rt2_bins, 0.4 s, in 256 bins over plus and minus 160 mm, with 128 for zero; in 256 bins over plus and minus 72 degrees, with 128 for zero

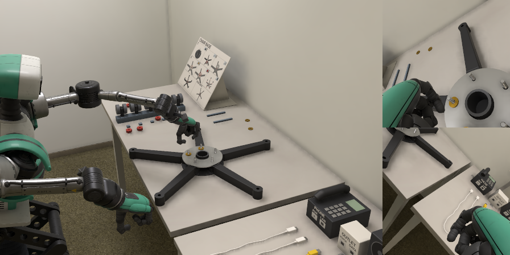R 352 -457 184, 0 0 -100, 96 27 0, 17, tips 16 24 106, 17 69 108, 6 44 75, -10 40 67, -19 34 62. L 702 63 99, 1 1 -100, -94 -34 -1, 20, tips 17 -22 106, 17 -71 108, 6 -43 74, -10 -40 66, -22 -39 60. Base. Camera 178 -1362 954, 31 83 -46, 93 -37 -3

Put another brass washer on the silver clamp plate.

0 128 128 128 128 128 128 209 128 128 128 128 128 128 128 128 128 128 128 128 128 128 128 128 128 128 128 128 128 201 128 128 128 128 128 128 128 128 128 128 128 128 128 128 128 154 136 128
